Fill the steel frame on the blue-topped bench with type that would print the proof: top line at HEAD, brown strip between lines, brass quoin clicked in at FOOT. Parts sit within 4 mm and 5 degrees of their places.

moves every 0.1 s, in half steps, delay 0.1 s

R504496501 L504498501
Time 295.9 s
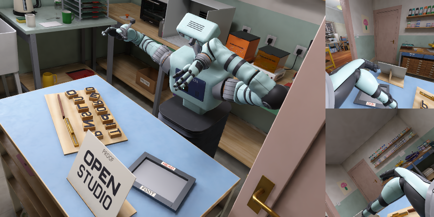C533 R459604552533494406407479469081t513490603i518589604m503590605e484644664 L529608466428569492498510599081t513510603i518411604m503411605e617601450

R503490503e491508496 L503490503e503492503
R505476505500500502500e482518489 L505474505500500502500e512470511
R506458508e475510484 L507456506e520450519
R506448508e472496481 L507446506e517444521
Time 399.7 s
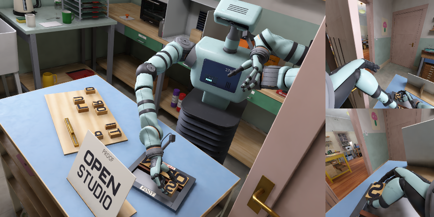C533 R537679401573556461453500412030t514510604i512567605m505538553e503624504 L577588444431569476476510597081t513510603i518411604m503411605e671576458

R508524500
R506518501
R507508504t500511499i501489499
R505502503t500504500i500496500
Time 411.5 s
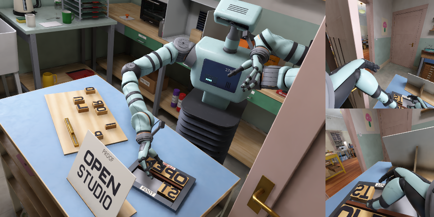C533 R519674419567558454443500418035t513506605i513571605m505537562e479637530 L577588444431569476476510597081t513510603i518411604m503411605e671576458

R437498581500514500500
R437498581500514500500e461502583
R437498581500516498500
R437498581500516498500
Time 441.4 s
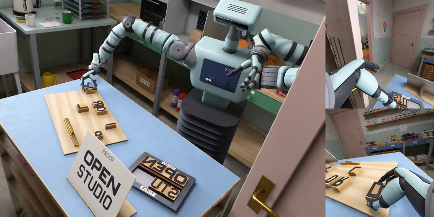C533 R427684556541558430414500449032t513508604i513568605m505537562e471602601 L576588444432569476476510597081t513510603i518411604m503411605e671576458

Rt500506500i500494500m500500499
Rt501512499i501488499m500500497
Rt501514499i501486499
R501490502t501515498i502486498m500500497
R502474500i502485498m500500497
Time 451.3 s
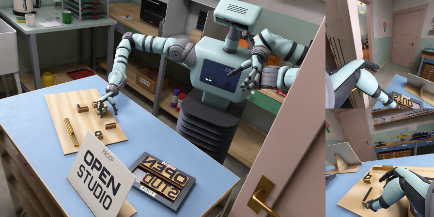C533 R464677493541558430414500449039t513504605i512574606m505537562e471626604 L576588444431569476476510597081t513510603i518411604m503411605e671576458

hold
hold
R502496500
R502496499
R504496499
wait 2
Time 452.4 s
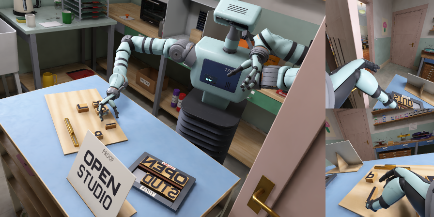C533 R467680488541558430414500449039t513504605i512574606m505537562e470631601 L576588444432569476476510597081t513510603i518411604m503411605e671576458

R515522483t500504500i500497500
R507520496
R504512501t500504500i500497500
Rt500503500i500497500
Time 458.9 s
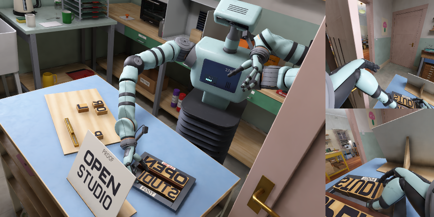C533 R510684416572558461453500412037t512505604i513572605m505538553e486622516 L577588444431569476476510597081t513510603i518411604m503411605e671576458

R501496502i498504499
R501484504
R498468508500502500500
R490454524500504500500i500498500m500499503
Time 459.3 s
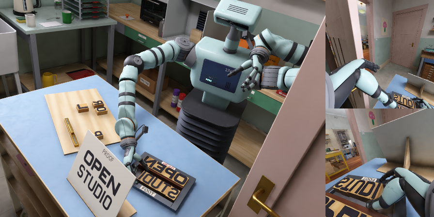C533 R510682416571558461452500412040t513504604i512577605m505538553e485620518 L577588443431569476476510597081t513510603i518411604m503411605e671576458

R476452548500506500500i501498501m500499506
R462464571500510498500i501498501m500498506
R453480587500512498500m500500506
R450488593500512500500m500500504
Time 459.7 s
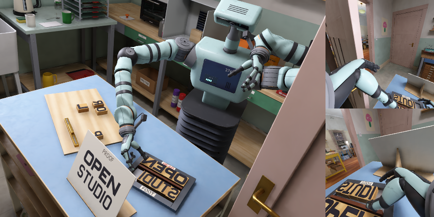C533 R503674427569558457446500416039t513504604i512576605m505536558e472620536 L577588444431569476476510597081t513510603i518411604m503411605e671576458

R448494594500512500500i500499500m500501503
R450496593500512500500
R450496593500512500500
R450496593500512498500
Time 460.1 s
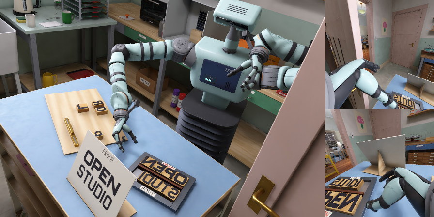C533 R491673447563559450438500421039t513504604i512575606m505537562e465625560 L576588444431569476476510597081t513510603i518411604m503411605e671576458

R450498593500512498500
R450498593500512500500
R450496593498512500500
R450496593498514500500
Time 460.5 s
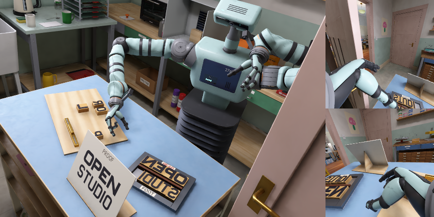C533 R479672467558559444431500428039t513504604i512575606m505537562e464622580 L576588444431569476476510597081t513510603i518411604m503411605e671576458

R448498592500514500500
R449498590500512498500
R451496591500512498500
R450496593500514500500
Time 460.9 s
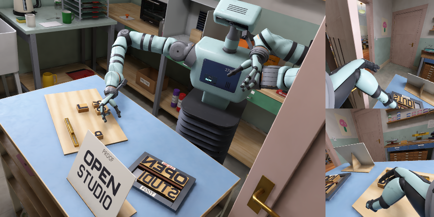C533 R467672487552559438424500435039t513504604i512575606m505537562e468616598 L576588444431569476476510597081t513510603i518411604m503411605e671576458

R450496593500514500500
R448498592500514500500
R451500591500514500500
R455504582500512500500
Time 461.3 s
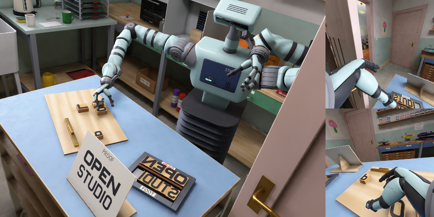C533 R456672507545559433417500444039t513504604i512575606m505537562e475612612 L576588444431569476476510597081t513510603i518411604m503411605e671576458

R463508567500510500500
R474514545500508500500
R488516522
R498512510
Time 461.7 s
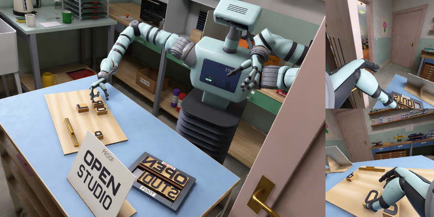C533 R448675519541559431414500449039t513504604i512575606m505537562e478613617 L576588444431569476476510597081t513510603i518411604m503411605e671576458

R501504504
hold
hold
hold
hold
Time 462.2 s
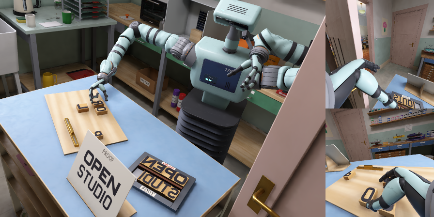C533 R448676519541559431414500449039t513504604i512575606m505537562e478613618 L576588444431569476476510597081t513510603i518411604m503411605e671576458

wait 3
R511504488
R518512476
R519518472
R517522473t500502500i500499500
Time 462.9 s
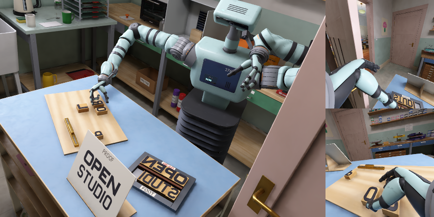C533 R450679516541559431414500449039t513504604i512575606m505537562e477618616 L576588444431569476476510597081t513510603i518411604m503411605e671576458

R512522484t500504500i500496500
R507520496t500504500
R504510499t500504500i500496500
R502500500t500504500i500496500
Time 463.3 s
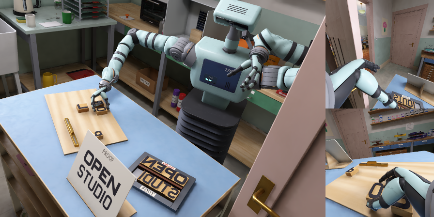C533 R452684512541559431414500449034t513508604i512571606m505537562e476624615 L576588444432569476476510597081t513510603i518411604m503411605e671576458

Rt500504500i500496500
Rt500499500i501500500
Rt501504500i501495500
Rt501510499i501490499m500500497
R504494501t501514498i501486498
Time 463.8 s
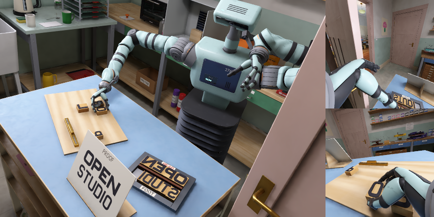C533 R452684512541559431414500449030t513510604i513568606m505537561e476624615 L576588444431569476476510597081t513510603i518411604m503411605e671576458

R504480501
R504464499t501515498i501486498m500500497
R509450488500498500500
R517442471500492500500m500500497
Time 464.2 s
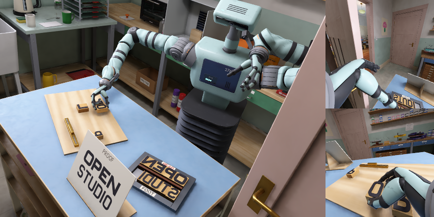C533 R452678511541559431414500449029t513510604i513568605m505537558e476618615 L576588444431569476476510597081t513510603i518411604m503411605e671576458

R530456446498484500500m500500497
R542476424498476500500
R543488420500476500500
R539492425500478500500m500500498
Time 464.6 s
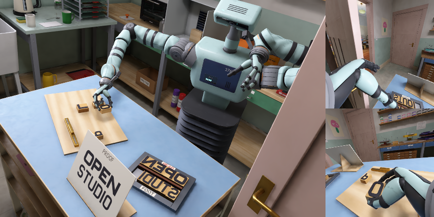C533 R460673496551559438423500436029t513510604i513568605m506537555e470613602 L576588444432569476476510597081t513510603i518411604m503411605e671576458

R538494429500480502500
R540494430500480502500
R544496424500478500500
R545496418502478500500
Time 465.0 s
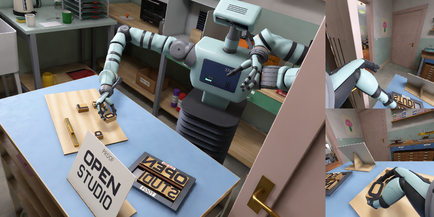C533 R469672480561559446434500425029t513510604i513568605m506537553e465613585 L576588444432569476476510597081t513510603i518411604m503411605e671576458

R548496413501480502500e490508409
R551498410500482502500e496510408
R551498410500484500500e502508402
R551496412500488500500
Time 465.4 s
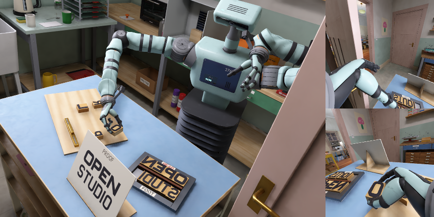C533 R480673460568559456446500416029t513510604i513568605m506537553e464614564 L576588444432569476476510597081t513510603i518411604m503411605e671576458

R551496412500492502500
R551494412500494502500
R551498412500496500500
R550500414
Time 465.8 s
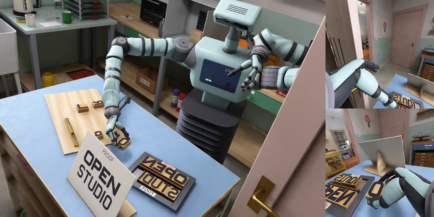C533 R490673440571559461451500413029t513510604i513568605m506537553e468615544 L576588444432569476476510597081t513510603i518411604m503411605e671576458

R550500416500500502500
R544504424
R535510441
R523514465498500500500
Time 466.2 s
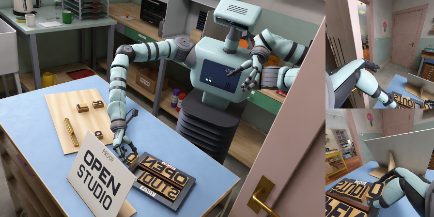C533 R500675424571560462452500412029t513510604i513568605m506537553e477617527 L577588443431569476476510597081t513510603i518411604m503411605e671576458

R512516484
R503512497
R502504500
R502500500500502500500
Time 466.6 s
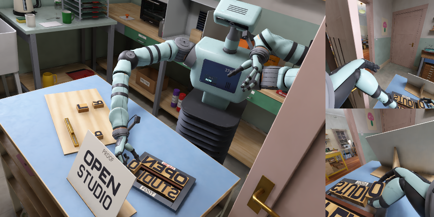C533 R501677421571559461452500412029t513510604i513568605m506537553e479621525 L576588444431569476476510597081t513510603i518411604m503411605e671576458

hold
hold
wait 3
R499496504
hold
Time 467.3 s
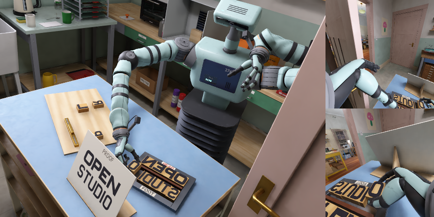C533 R501678421571559461452500412029t513510604i513568605m506537553e479621525 L577588444431569476476510597081t513510603i518411604m503411605e671576458

hold
R503498503
R508504500
R516508496
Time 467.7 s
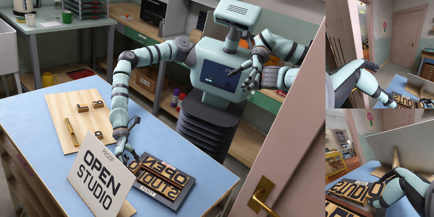C533 R502678421571559461452500412029t513510604i513568605m506537553e479621525 L577588444431569476476510597081t513510603i518411604m503411605e671576458

R516510496
R511512497
R509510498
R506510500
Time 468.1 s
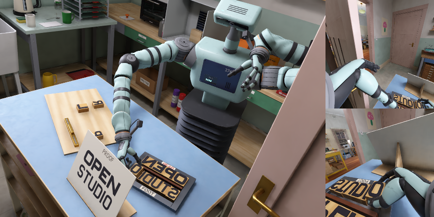C533 R504681419571559461452500412029t513510604i513568605m506537553e480624523 L577588444431569476476510597081t513510603i518411604m503411605e671576458

R504510501
R501510502t501512499i501489499m500501500
R499506504t500504500i500496500m500501500
R499504504t500499500i500501500m500499500
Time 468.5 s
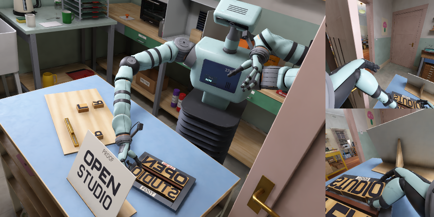C533 R504684419571559461452500412030t513510604i513568605m506538553e481627523 L577588444431569476476510597081t513510603i518411604m503411605e671576458

Rt500499500i500501500m500499500
R501500502t500498500i499502500
Rt500498500i499503500
Rt500496500i499505500
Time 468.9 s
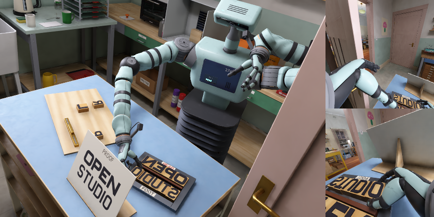C533 R504684419571559461452500412033t513507604i514569605m506537553e481627523 L577588444431569476476510597081t513510603i518411604m503411605e671576458

Ri499506500
Ri499507500
hold
Ri499505499
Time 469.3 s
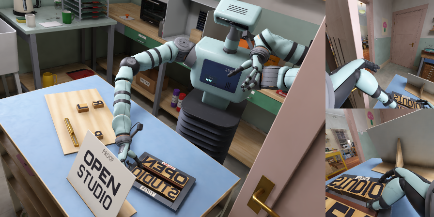C533 R504684419571559461452500412038t513505604i514574606m506537553e481627523 L577588444431569476476510597081t513510603i518411604m503411605e671576458

R501496502
R501484502
R499466506i499500500
R481454518i500497501m500500503
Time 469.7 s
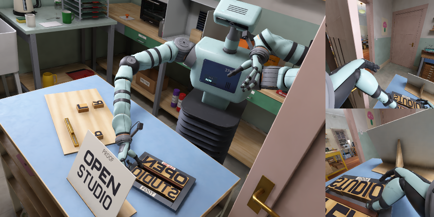C533 R504681420570559461452500413040t513504604i513577605m506537553e480624523 L576588443431569476476510597081t513510603i518411604m503411605e671576458

R461450532t500503500i500495500m500500509
R439462547499500498500t500509500i500490500
R422478557499502498500t500512500i500488500
R415486561t500510500i500487500
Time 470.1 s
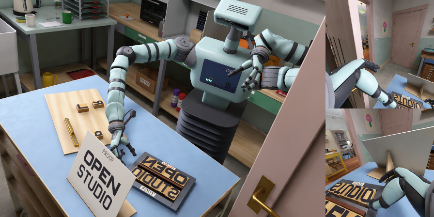C533 R491674429570558460451500413029t513511604i513568605m506537562e473617533 L577588444431569476476510597081t513510603i518411604m503411605e671576458

R415490561500502498500t500510500i500495500
R417494562499506498500i500495500
R418494564499510498500t501500500i500496500
R418492564499514498500t500504499i501490499m500500499
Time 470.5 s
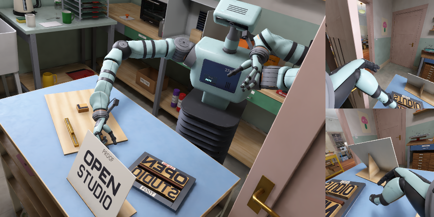C533 R472673442569557456446500416016t513519604i513560605m506537562e467616546 L576588444431569476476510597081t513510603i518411604m503411605e671576458

R419492562499516498500t500499500i500499500m500500501
R419494562500518500500t500506499i500496499m499500500
R419494562500522500500t500501500i500503500m500500501e490504555
R420494563498526500500
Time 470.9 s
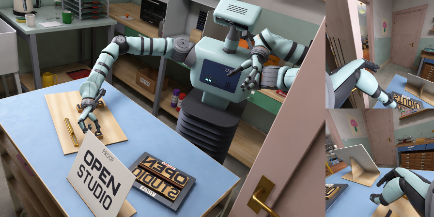C533 R453672456563556446435500424011t513522604i513555605m505537562e464616559 L576588444431569476476510597081t513510603i518411604m503411605e671576458

R420492563499526498500i500503501
R420492563499528498500
R421496561498528500500
R431502555500524500500
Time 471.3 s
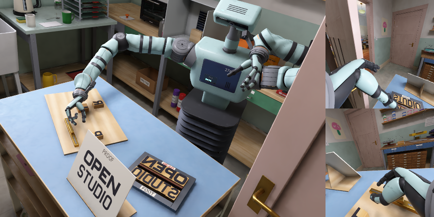C533 R434671469551555433420500440014t513521604i513558606m506537562e463616570 L576588444431569476476510597081t513510603i518411604m503411605e671576458

R443508546500522500500
R464512530500514500500
R486514515500506500500
R497510505
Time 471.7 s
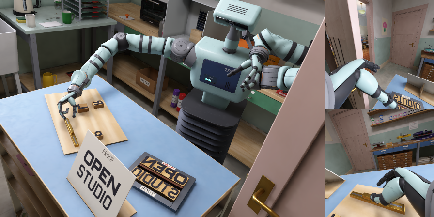C533 R425674476543554428414501449014t513521604i513558606m506537562e464618573 L576588444431569476476510597081t513510603i518411604m503411605e671576458

R500504502500502502500
hold
hold
hold
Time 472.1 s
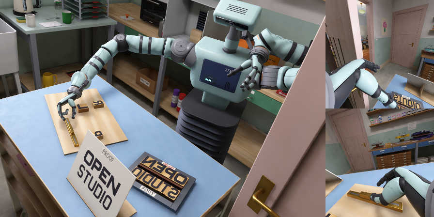C533 R424675476542555428414500449014t513521604i513558606m506537562e464619573 L576588444431569476476510597081t513510603i518411604m503411605e671576458

hold
hold
R504496499
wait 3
R511502488
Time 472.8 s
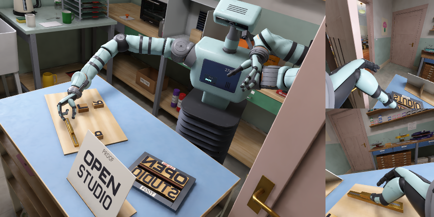C533 R425675476542555428414500449014t513521604i513558606m506537562e464619573 L576588444431569476476510597081t513510603i518411604m503411605e671576458

R521508474
R524514469
R522520470t500502501i500496500
R515522483t500504501i500494500
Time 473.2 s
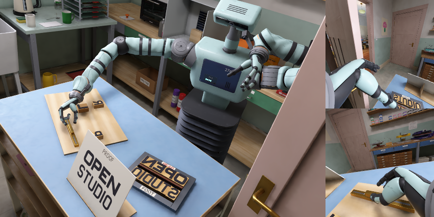C533 R429679469542555428414500449013t513521604i513558606m506537562e464623569 L576588444431569476476510597081t513510603i518411604m503411605e671576458

R507520496t500504500i500494500
R504512501t500506500i500494500
Rt500506500i501494500
Ri501494500
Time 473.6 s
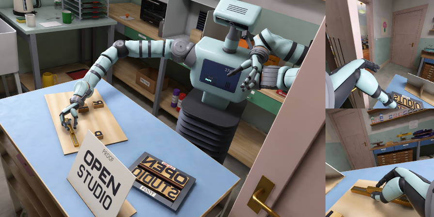C533 R429682469542555428414500449004t513527605i513551606m506537562e464626568 L576588444431569476476510597081t513510603i518411604m503411605e671576458

Rt500505500i500499500
Ri500499499
Rt500506498i501491497m500500499
Rt500510496i502485495m500500497
Rt501514495i503482494
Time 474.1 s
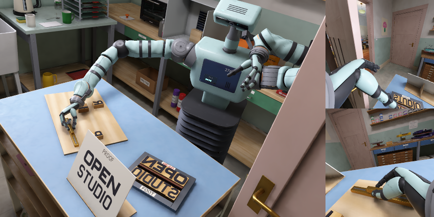C533 R429682469542555428414500449001t513530605i513551606m506537562e464626568 L576588444431569476476510597081t513510603i518411604m503411605e671576458

Rt501514495m500500497
Rm500500497
R504492501t500508497i500491497
R504480501t500507498i500492498m500500497
